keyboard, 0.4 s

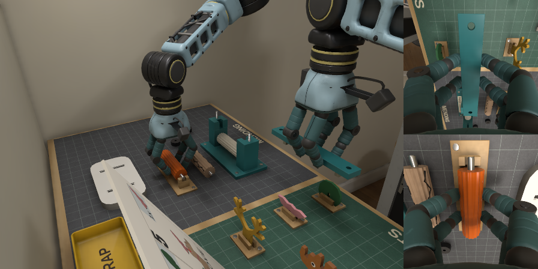R -79 377 584, 0 100 0, -89 0 -46, 22, tips 19 -18 129, 19 20 130, -19 19 130, -19 -19 130. L 177 251 412, 0 100 0, -89 0 -45, 19, tips 19 17 130, 19 -17 130, -19 -18 130, -19 17 130. Base. Camera 411, -1 46 89, 100 3 0

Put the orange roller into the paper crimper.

R> d23 r59 w12 x15 L> x15
